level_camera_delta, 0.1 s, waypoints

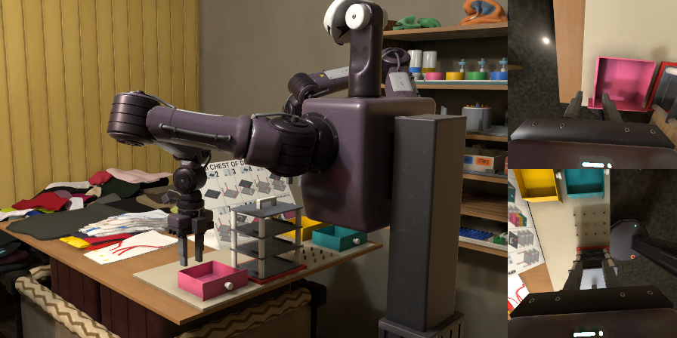R 125 298 1553, 0 100 0, 70 -1 -71, 36. L -156 448 1283, 0 100 0, 72 0 69, 36. Base. Camera 554, 0 17 99, 100 0 0

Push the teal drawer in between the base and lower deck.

R500500501501500500500 L498491497500499500500 B501500500
